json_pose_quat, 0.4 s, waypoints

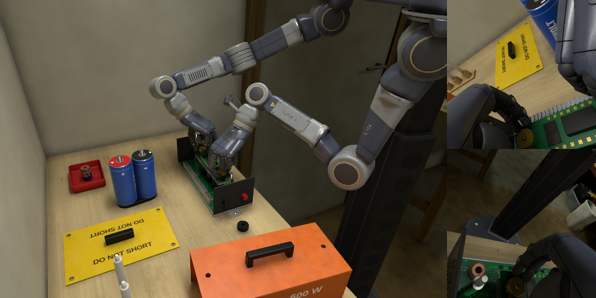R 482 -132 98, 0 0 -100, -99 17 0, 26, tips 15 26 125, 24 67 125, 6 67 125, -10 40 66, -21 40 59. L 439 5 97, 0 0 -100, -87 -50 0, 26, tips 15 -27 124, 24 -67 126, 6 -67 125, -10 -39 63, -22 -40 57. Base. Camera 566 731 611, -15 -84 -51, -99 16 3
{"right": {"position": [0.482, -0.132, 0.098], "rotation": [0.001, 0.644, -0.765, 0.001], "gripper": 0.026, "thumb": [0.015, 0.026, 0.125], "index": [0.024, 0.067, 0.125], "middle": [0.006, 0.067, 0.125], "ring": [-0.010, 0.040, 0.066], "little": [-0.021, 0.040, 0.059]}, "left": {"position": [0.439, 0.005, 0.097], "rotation": [0.000, -0.865, 0.501, -0.001], "gripper": 0.026, "thumb": [0.015, -0.027, 0.124], "index": [0.024, -0.067, 0.126], "middle": [0.006, -0.067, 0.125], "ring": [-0.010, -0.039, 0.063], "little": [-0.022, -0.040, 0.057]}, "base": [0.000, 0.000, 0.000]}

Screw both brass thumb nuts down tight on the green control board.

{"right": {"position": [0.482, -0.133, 0.098], "rotation": [-0.001, 0.647, -0.762, 0.004], "little": [-0.021, 0.039, 0.060]}, "left": {"position": [0.438, 0.005, 0.098], "rotation": [0.000, -0.868, 0.496, -0.001], "gripper": 0.025, "thumb": [0.015, -0.026, 0.124], "index": [0.023, -0.067, 0.126], "ring": [-0.010, -0.040, 0.066], "little": [-0.021, -0.039, 0.060]}}
